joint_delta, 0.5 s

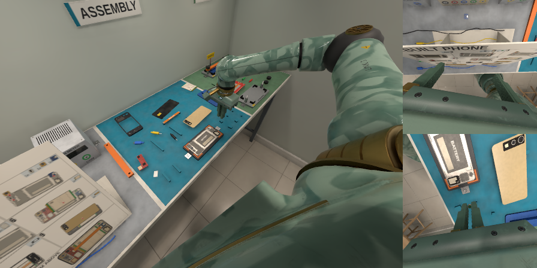R joints 113 62 -122 101 116 -82 138, 478 -371 897, 1 0 -100, 98 20 1, 9. L joints 133 77 -101 125 156 -130 97, 361 347 1099, 1 0 -100, 0 -100 0, 110. Torso joints 300. Base. Camera 145 -42 1329, 52 -35 -78, -55 -83 0

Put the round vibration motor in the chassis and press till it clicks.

R436412509506444565551492 L500501500500500500500500 B500500500
